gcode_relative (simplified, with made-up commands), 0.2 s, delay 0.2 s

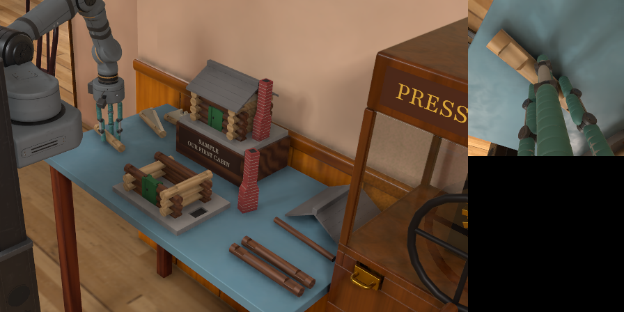R 469 259 21, 0 -1 -100, 99 -15 0, 39. Base. Camera -585 -1221 997, 65 57 -50, 69 -73 7

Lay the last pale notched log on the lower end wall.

G91 G1 X0.3 Y-0.1 Z1.6 A0.0 B0.0 C0.0 S28.9
